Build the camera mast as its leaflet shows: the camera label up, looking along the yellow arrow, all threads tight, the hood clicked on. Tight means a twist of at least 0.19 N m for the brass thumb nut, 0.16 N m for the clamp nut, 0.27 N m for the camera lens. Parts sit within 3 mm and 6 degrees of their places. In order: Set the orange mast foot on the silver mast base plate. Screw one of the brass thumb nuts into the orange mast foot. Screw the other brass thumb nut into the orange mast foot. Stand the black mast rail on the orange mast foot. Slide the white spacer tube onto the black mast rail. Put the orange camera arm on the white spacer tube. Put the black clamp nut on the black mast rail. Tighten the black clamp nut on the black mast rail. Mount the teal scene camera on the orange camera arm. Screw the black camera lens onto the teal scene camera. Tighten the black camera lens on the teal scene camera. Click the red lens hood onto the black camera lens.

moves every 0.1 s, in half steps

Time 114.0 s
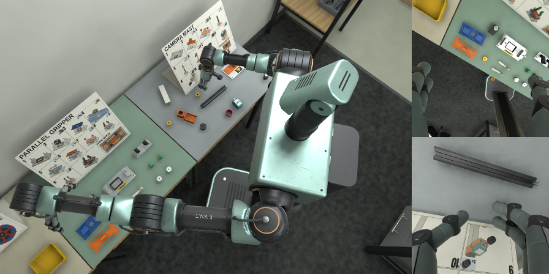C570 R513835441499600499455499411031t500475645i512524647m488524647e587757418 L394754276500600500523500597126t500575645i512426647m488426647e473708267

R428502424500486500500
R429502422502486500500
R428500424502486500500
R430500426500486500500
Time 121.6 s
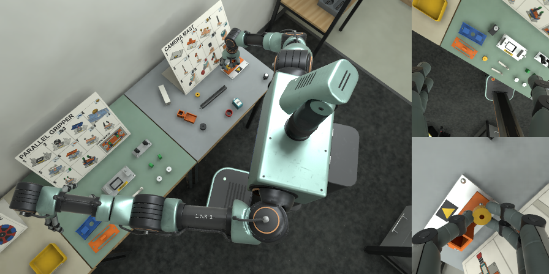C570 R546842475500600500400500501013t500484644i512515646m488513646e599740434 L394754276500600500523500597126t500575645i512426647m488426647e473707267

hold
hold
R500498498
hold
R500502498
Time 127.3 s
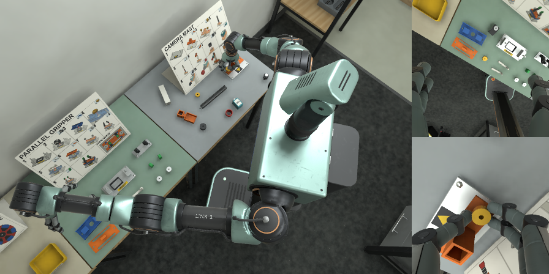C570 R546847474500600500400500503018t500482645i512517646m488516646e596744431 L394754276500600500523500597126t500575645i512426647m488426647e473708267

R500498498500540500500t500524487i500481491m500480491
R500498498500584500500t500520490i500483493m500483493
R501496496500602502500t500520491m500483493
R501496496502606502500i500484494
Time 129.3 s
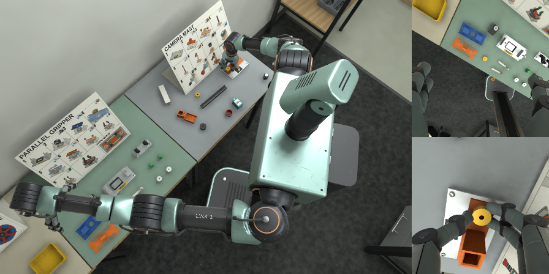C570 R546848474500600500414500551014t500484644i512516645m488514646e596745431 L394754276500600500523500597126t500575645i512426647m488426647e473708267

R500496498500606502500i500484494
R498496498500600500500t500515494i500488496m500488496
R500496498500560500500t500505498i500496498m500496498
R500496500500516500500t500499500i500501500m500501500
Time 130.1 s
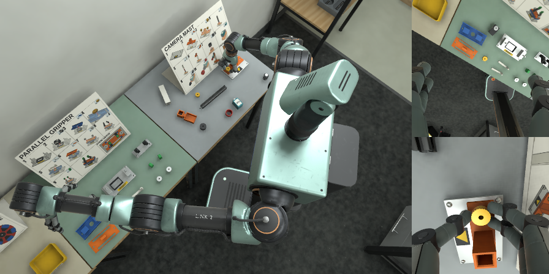C570 R546847474500600500423500564019t500481645i512518646m488516646e596745431 L394754276500600500523500597126t500575645i512426647m488426647e473707267

R502498498500396500500t500502499
R502498500500404500500t500499501i500498501m500501501
R502496498500438498500t500509497i500494498m500494498
R503496496500478500500t500519492i500486495m500485494
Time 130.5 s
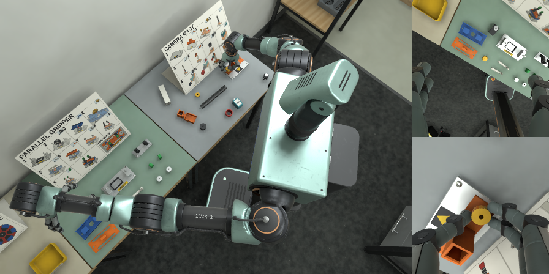C570 R546847475500600500400500503019t500481645i512517646m488516646e596745431 L394754276500600500523500597126t500575645i512426647m488426647e473707267

R502498498500496500500t500523489i500483493m500482493
Rt500516493i500487495m500488495
R500496498t500516493i500487495m500487495
hold
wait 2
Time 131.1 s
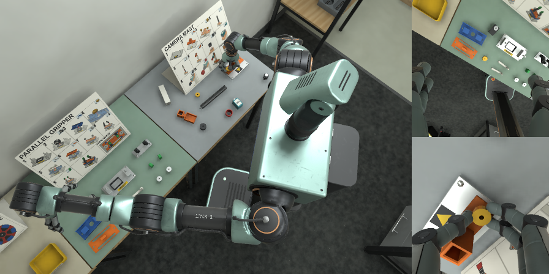C570 R546848474500600500400500501015t500483644i512516646m488514645e596745431 L394754276500600500523500597126t500575645i512426647m488426647e473708267

R501496496
R501494496
Rt500518492i500486495
hold
hold
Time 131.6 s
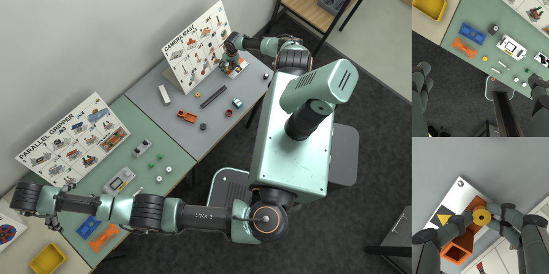C570 R546847474500600500400500501015t500483644i512516646m488514646e596744431 L394754276500600500523500597126t500575645i512426647m488426647e473708267

R499494496500544500500t500519492m500486495
R499494496500588500500
R499494496500602500500t500520491i500485494m500485494
R499494496502606500500t500519491
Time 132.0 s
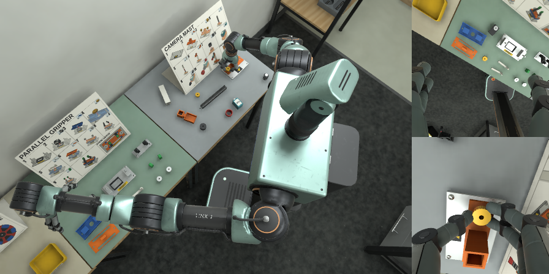C570 R546847474500600500420501560015t500483644i512515646m488514646e596745431 L394754276500600500523500597126t500575645i512426647m488426647e473708267

R499496496502606500500t500518492i500486495m500486495
R499496496500600502500t500513494i500490496m500490496
R499494496500564502500t500505499i500497499m500496499
R500494498500514500500t500499500i500501500m500501500
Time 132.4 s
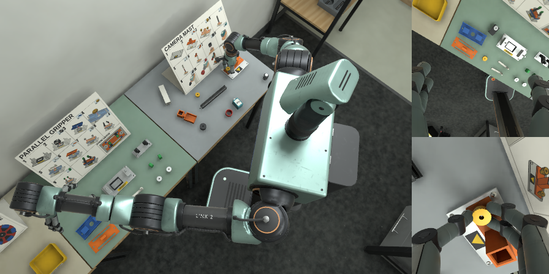C570 R546847474500600500465500594016t500482645i512516646m488515646e596745431 L394754276500600500523500597126t500575645i512426647m488426647e473707267

R500496498500460500500t500498500i500502500m500502500
R501496496500416500500
R503496496500396500500
R504498499500396500500
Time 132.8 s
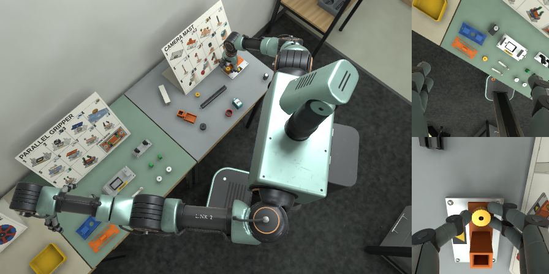C570 R545847474500600500417500555020t500480645i512518646m488518646e596744431 L394754275500600500523500597126t500575645i512426647m488426647e473707267

R504498501500396500500
R502498500500404500500t500499500i500498500m500501500
R502498498500436500500t500509497i500494498m500493498
R501498496500484500500t500520492i500486495m500485494
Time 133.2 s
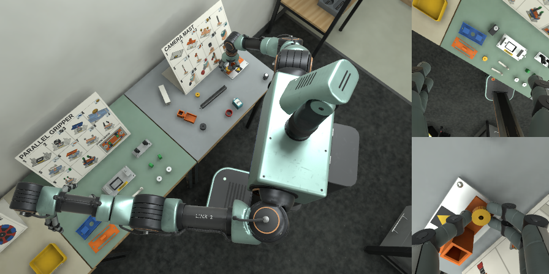C570 R546847474500600500400500502017t500482644i512516645m488516646e596744431 L394754276500600500523500597126t500575645i512426647m488426647e473708267

R501496496502540500500t500524489i500483493m500481492
R500496498502584500500
R500496498500602500500m500482493
R500496498500604500500i500485494
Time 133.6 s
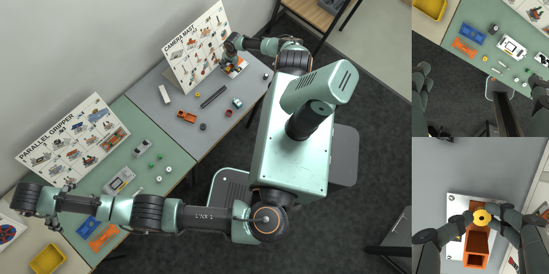C570 R546847474500600500420500560014t500484644i512514645m488515646e596745431 L394754276500600500523500597126t500575645i512426647m488426647e473708267

R500496498500606500500t500520491i500486495
R500496498500600500500t500515494i500490497m500487496
R500496498500560500500t500505498i500497499m500496499
R502496498502514500500t500499500i500501500m500501500
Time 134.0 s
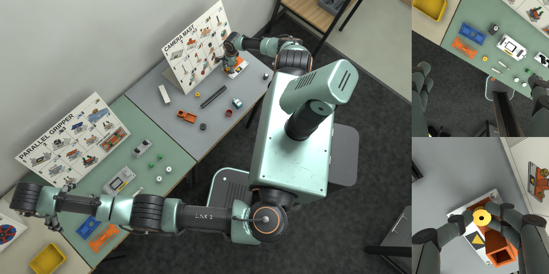C570 R545847474500600500465500594016t500482644i512515646m488516646e596745431 L394754276500600500523500597126t500575645i512426647m488426647e473708267

R502496498502460500500t500499500i500501500m500501500
R502498498500416500500
R502498498500398500500i500500499
R502498498500394500500m500500499
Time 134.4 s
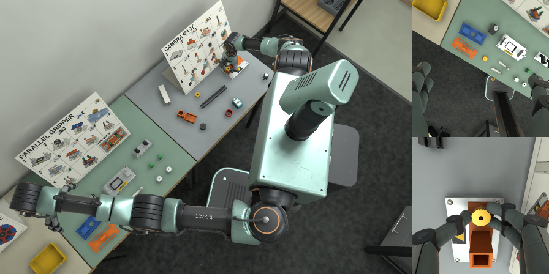C570 R545847474500600500417500555019t500481645i512516645m488517646e596745431 L394754276500600500523500597126t500575645i512426647m488426647e473708267

R502496498500396500500t500501499
R502496498500404500500t500498500i500499501m500501500
R502498498500438500500t500509497i500495499m500493498
R502498498500484500500t500520492i500487496m500485495
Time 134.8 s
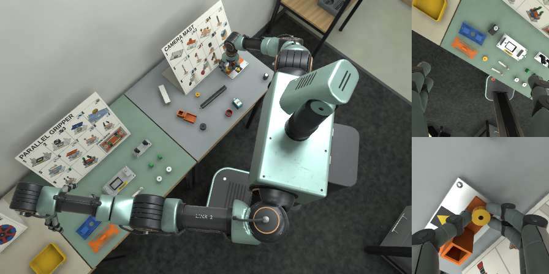C570 R546847474500600500400500503017t500482644i512515645m488516645e597744431 L394754276500600500523500597126t500575645i512426647m488426647e473708267

R500498498500540500500t500524489i500484493m500482493
R500498498500584500500t500517493i500488495m500486495
R500496498500602500500t500518492i500487495m500485494
R500496498500604500500t500521491i500486495m500483494
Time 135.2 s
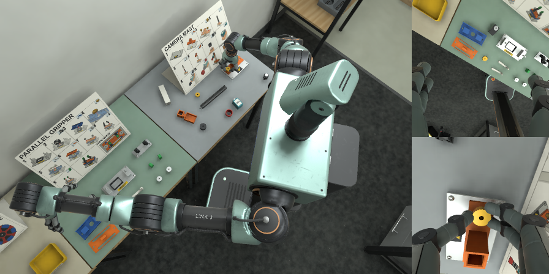C570 R546847474500600500420500560014t500483644i512514645m488515645e596744431 L394754276500600500523500597126t500575645i512426647m488426647e473707267

R500498498500606500500t500522490i500485494m500482493
R500498498500600500500t500516493i500489496m500486495
R502498498500560500500t500506498i500496499m500495499
R502498498500514500500t500499500i500501500m500501500
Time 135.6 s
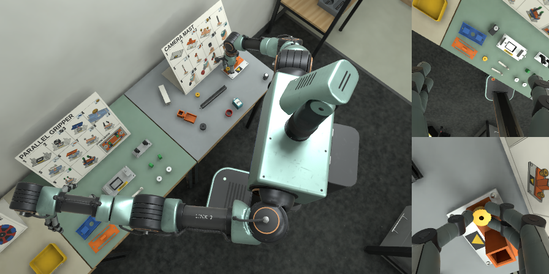C570 R545847474500600500465500594015t500483644i512514646m488516646e596745431 L394754276500600500523500597126t500575645i512426647m488426647e473708267

R502498498500460500500t500499500i500501500m500501500
R502498498500416500500
R502498498500398500500
R502498498500394500500
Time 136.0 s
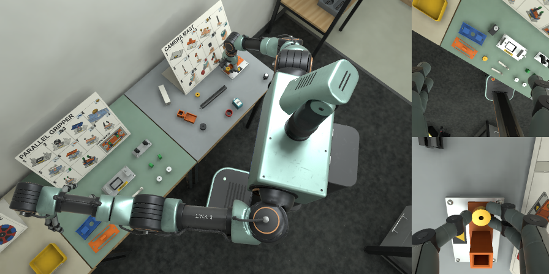C570 R545847474500600500417500556018t500481645i512516646m488517646e596745431 L394754276500600500523500597126t500575645i512426647m488426647e473708267

R502498498500396500500i500499499m500500499
R502498498500400500500t500502500i500499500m500498500
R502498500500438500500t500513495i500490497m500490497
R500498498500486500500t500524489i500483493m500481493
